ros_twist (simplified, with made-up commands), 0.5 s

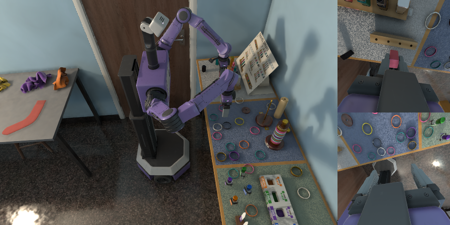R 450 -270 314, 0 0 -100, 0 -100 0, 94. L 497 195 158, 0 -1 -100, 7 -100 1, 25. Base. Camera 267 -1084 1263, -10 64 -77, 100 5 -9

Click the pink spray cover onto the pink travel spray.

right_twist: {linear: {x: 0.000, y: 0.000, z: 0.000}, angular: {x: 0.00, y: 0.00, z: 0.00}}
right_gripper: {position: 0.094}
left_twist: {linear: {x: 0.152, y: 0.234, z: 0.009}, angular: {x: 0.00, y: 0.00, z: 0.00}}
left_gripper: {position: 0.000}
cmd_vel: {linear: {x: 0.000, y: 0.000}, angular: {z: 0.000}}
